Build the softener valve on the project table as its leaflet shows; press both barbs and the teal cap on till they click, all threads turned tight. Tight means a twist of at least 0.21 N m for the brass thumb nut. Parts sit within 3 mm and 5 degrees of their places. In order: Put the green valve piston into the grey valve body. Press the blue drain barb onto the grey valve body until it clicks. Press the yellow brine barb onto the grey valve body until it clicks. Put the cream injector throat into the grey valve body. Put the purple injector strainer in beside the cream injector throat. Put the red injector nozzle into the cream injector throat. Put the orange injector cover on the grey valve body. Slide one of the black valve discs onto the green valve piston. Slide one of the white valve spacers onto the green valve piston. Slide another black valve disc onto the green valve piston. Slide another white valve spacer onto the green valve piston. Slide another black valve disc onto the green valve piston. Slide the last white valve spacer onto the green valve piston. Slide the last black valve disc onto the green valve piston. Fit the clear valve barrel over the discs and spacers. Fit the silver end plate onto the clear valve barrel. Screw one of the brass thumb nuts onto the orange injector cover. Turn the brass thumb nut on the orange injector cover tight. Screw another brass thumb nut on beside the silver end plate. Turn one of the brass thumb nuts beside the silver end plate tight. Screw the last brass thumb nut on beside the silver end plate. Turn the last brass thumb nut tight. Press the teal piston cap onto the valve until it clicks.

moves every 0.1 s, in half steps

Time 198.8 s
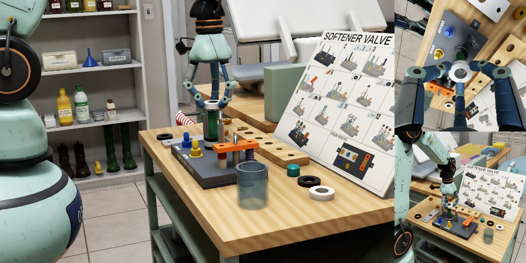C515 R506551501500600500595500531036t500474646i523513646m477513646e445435472

hold
hold
hold
R498502502498500498500
R496506502
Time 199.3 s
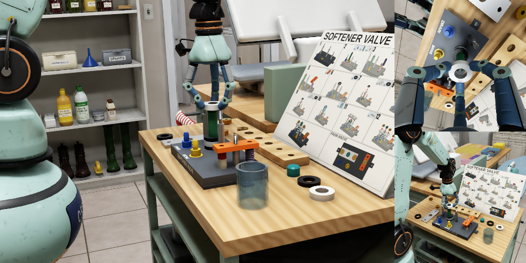C515 R506552501500600500595500531036t500474646i523513646m477513646e445435472

R498512502m513492494
R500520500
R500530500
R500540500
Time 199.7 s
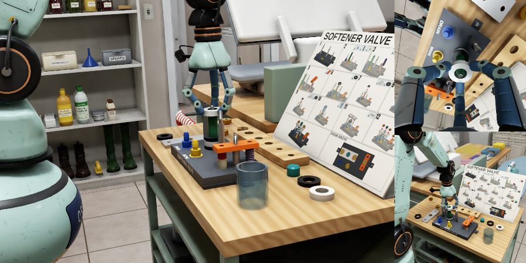C515 R506556501501600499595500531036t500474646i523513646m477513646e447436473

R500550500
R500552500
R500540500
R500526500
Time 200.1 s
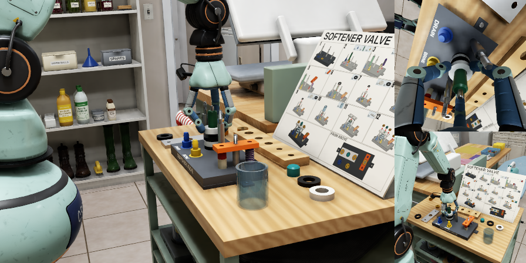C515 R506567501501600499595500531036t500474646i523513646m477513646e454440476

R498512500
hold
R500500500
hold
Rt500506498i490496497m510494496
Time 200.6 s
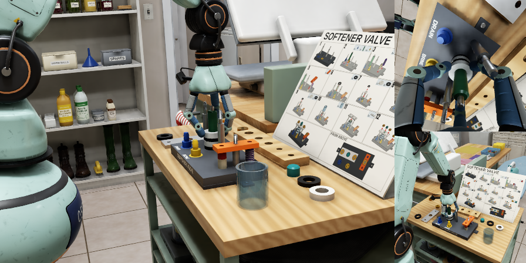C515 R506568501501600499595500531036t500474646i523513646m477513646e454440476

R500500500500498500500t500502499i497499499m503498499
Rt500499500i501500500m499501500
Rt500497500i503501500m497502500
R500498500t500495500i504502500m496502500
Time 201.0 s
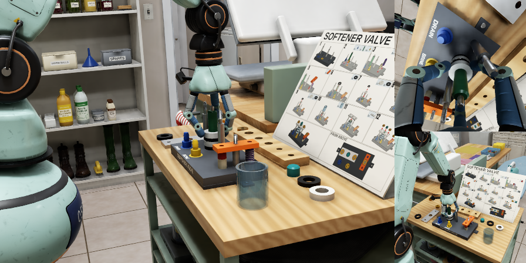C515 R506568501501600499595500531040t500472646i525513646m475514646e454440476

R500484500t500492500i507504500m494504500
R502466500i505504500
R500442500
R498424502m499501500
